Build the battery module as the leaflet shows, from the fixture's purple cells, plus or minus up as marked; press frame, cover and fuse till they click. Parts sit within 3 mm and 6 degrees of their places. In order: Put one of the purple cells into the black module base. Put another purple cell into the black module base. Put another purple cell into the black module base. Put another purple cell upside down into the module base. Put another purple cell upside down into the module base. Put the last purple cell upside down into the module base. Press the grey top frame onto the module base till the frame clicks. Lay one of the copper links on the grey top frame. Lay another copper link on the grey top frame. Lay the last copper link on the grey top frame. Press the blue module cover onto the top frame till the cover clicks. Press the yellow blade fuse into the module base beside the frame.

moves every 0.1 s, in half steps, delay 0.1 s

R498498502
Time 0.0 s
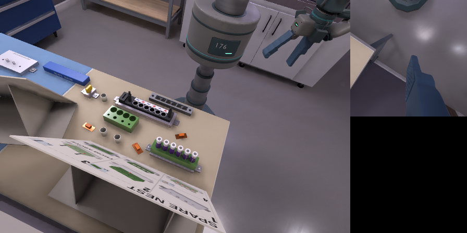C552 R617591394500600500600500501090e594458456

E503494
E510481
E515472
E514476
hold
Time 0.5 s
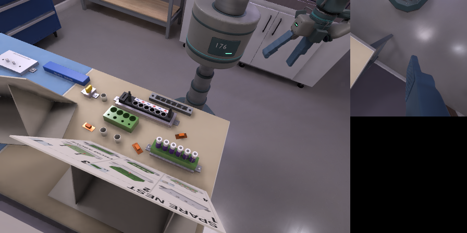C552 R617591394500600500600500501090e594458456

hold
hold
hold
hold
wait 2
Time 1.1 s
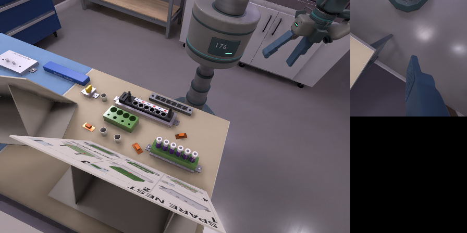C552 R617591394500600500600500501090e594458456

B507503491
B520508475
B534513457
B545517445
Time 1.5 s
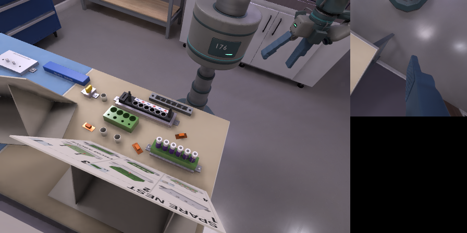C552 R613591388500600500600500496090e594458452

B550519439
B548518440
B540515449
B528511464
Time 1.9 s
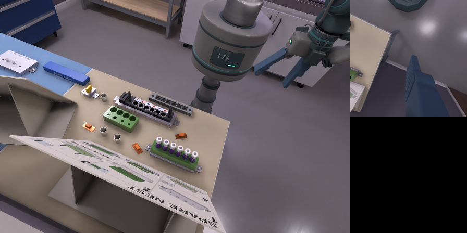C552 R600592362500600501598500479090e592458431

B514506483
hold
hold
hold
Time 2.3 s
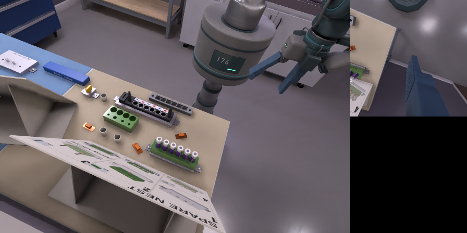C552 R595591358500600500597500474090e590458424

hold
hold
hold
hold
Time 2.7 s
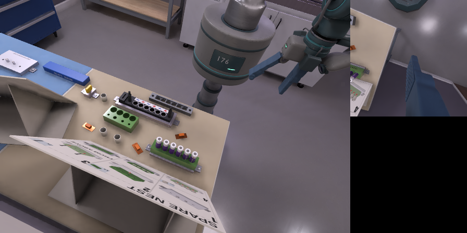C552 R595591357500600500597500474090e590458423

hold
R499506502e499510496
R499520502e499524496
R499534502e499538496
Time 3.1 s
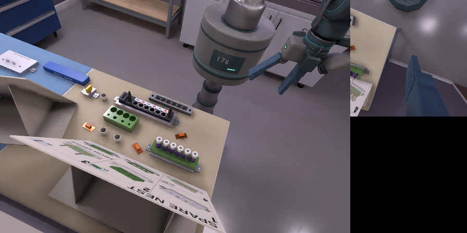C552 R595593357500600500597500474090e590459423

R499546502e500546494
R499552502e499550490
R501548502e500548492
R501542502e501546496
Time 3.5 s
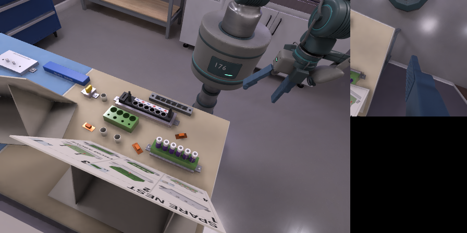C552 R595603357500600500597500474090e590468422

R499540502e499544498
R499540502e499544498
R499540502e499544498
R499534502e500542500
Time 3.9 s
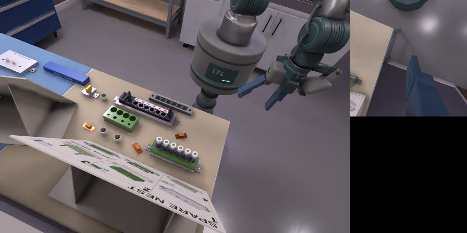C552 R595612357500600500597500474090e590477422

R499524502e500536506
hold
hold
R501496502
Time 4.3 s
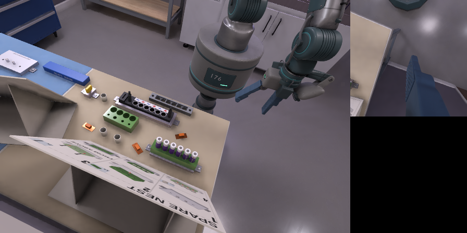C552 R595617357500600500597500474090e590484423

hold
hold
R491498498500506500460
R481498491500514500460
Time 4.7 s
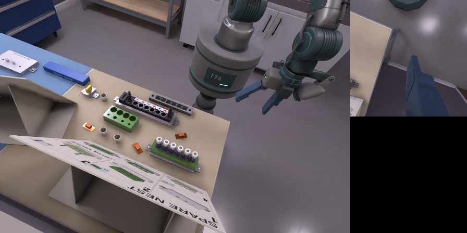C552 R595617357500600500597500474090e590483423

R467500478500526500460
R457500472500534500460
R452500469500538500479
R450498468500538500500
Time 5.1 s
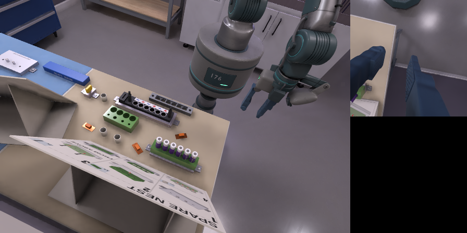C552 R586617351500600501588500452029e586486418

R450500468498540501500
R450500468498540501500
R450500468498538501500
R449498467499538501500
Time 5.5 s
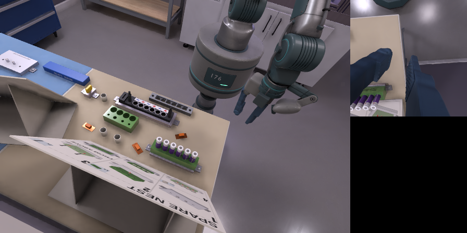C552 R577617344500600500573500431029e583488415

R450498468499540501500
R452498467500540500500
R452500468500538500500
R450500467499538502500
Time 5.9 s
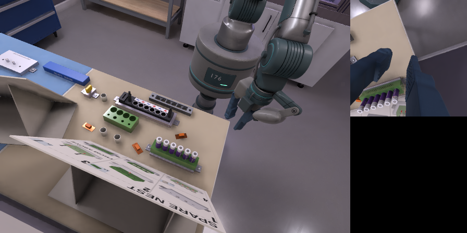C552 R567617337501600501550500413029e578491410

R451498468499540502500
R451498468499540502500
R452500468500538500500
R451500466498538499500
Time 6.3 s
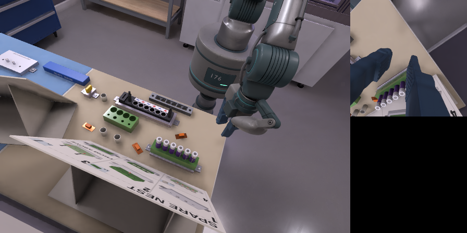C552 R556618329500600501523501403029e573496405

R451498466498538502500
R451498468500540502500
R451498468500540502500
R451500467498538500500
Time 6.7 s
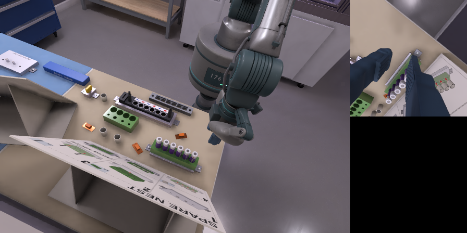C552 R546618322500600501493501400029e568501400

R451500469498538500500
R454502470498536500500
R470514479500526502500
R487524492501512502500
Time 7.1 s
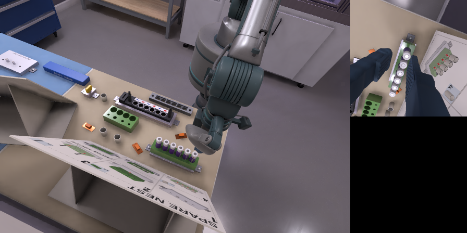C552 R536619315501600500467500406029e562507395

R497516499
R501504502498500501500
hold
hold
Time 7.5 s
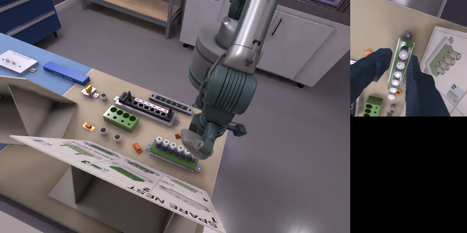C552 R535622314500600500464500407029e561510393

hold
hold
R501496504
R501494504
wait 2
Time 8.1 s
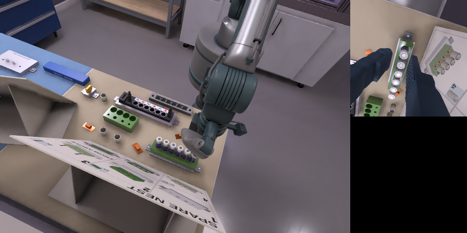C552 R535622314500600500464500407029e561510393

hold
R501508502
R501518502
R501532502
R501540502
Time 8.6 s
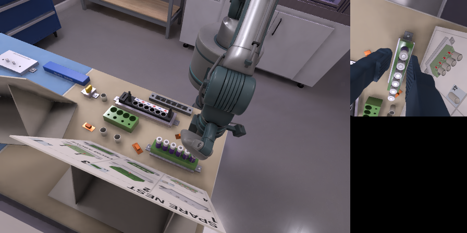C552 R535624314500600500464500407029e561511393

R501544502
R501538504
R501526504
R501512504500500500483
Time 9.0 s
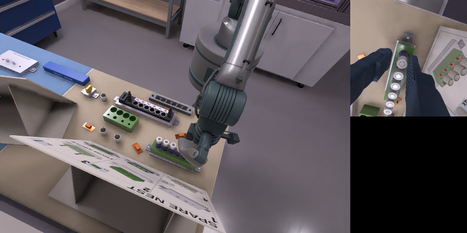C552 R535633314500600500464500407029e560515390

R501502502
R501498504
hold
hold
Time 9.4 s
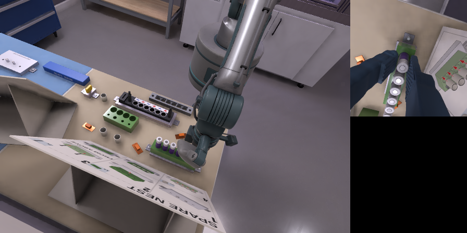C552 R535635314500600500464500407017e559516389

hold
R501496502500500500493
R501496502500500500504
hold
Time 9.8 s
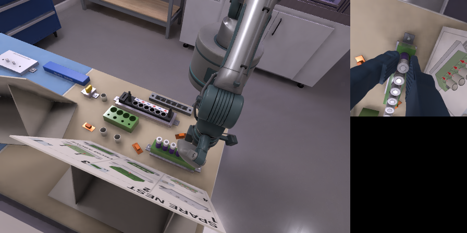C552 R535635314500600500464500407017e559516389

hold
R501486504
R501472504
R502454506
